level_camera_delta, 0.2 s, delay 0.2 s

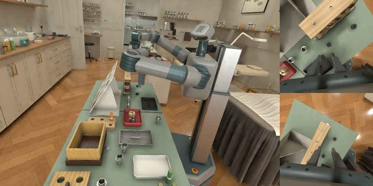R -17 382 1344, -1 100 0, 92 1 39, 45. L 51 468 1182, 0 100 0, 47 0 88, 45. Base. Camera 580, 4 42 91, 100 -9 0

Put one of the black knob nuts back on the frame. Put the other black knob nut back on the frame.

R541575548500438499500 L476556538501436500500 B500500500
